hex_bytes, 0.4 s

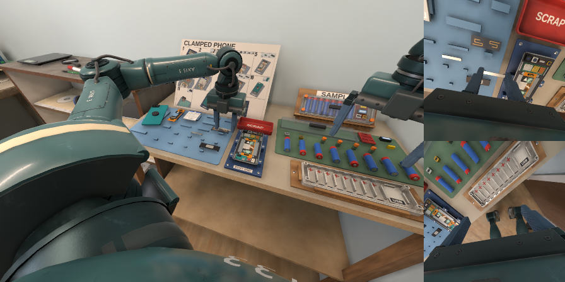R 309 211 244, 0 100 0, 67 0 -74, 110. L 45 323 459, 1 100 0, 94 -1 -34, 45. Base. Head 48 40. Camera 386, 0 64 77, 100 0 0

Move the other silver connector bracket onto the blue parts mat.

8008008008008008000007ED6E09BF7F78017E4ADF800800800800800
